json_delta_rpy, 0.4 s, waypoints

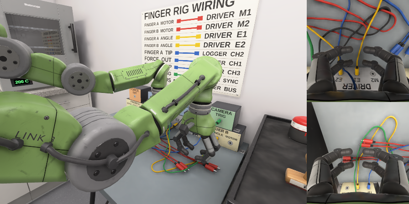R 477 -243 59, 0 0 -100, 1 100 0, 21, tips 19 -18 131, 18 18 131, -18 18 131, -18 -18 131. L 597 -3 37, 0 0 -100, 1 100 0, 21, tips 19 19 130, 18 -18 130, -18 -18 130, -18 18 130. Base. Camera 86 -402 370, 73 61 -32, 65 -76 1

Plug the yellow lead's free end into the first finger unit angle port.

{"right": {"position": {"x": 0.1, "y": 0.0, "z": -0.1}, "thumb": {"thumb_x": 0.0, "thumb_y": -0.2, "thumb_z": 0.2}, "index": {"index_x": 0.0, "index_y": 0.5, "index_z": 0.0}, "middle": {"middle_x": 0.0, "middle_y": -0.2, "middle_z": -0.1}, "ring": {"ring_x": 0.0, "ring_y": -0.1, "ring_z": 0.2}}, "left": {"position": {"x": -41.0, "y": -0.1, "z": 1.4}, "rotation": {"roll": 0.1, "pitch": 0.4, "yaw": -0.1}, "thumb": {"thumb_x": 0.0, "thumb_y": 0.2, "thumb_z": -0.2}, "index": {"index_x": 0.0, "index_y": 0.1, "index_z": 0.1}, "middle": {"middle_x": 0.0, "middle_y": -0.1, "middle_z": 0.4}, "ring": {"ring_x": 0.0, "ring_y": 0.4, "ring_z": 0.2}}, "base": {"forward": -0.1, "left": 0.0, "turn_left": 0.0}}
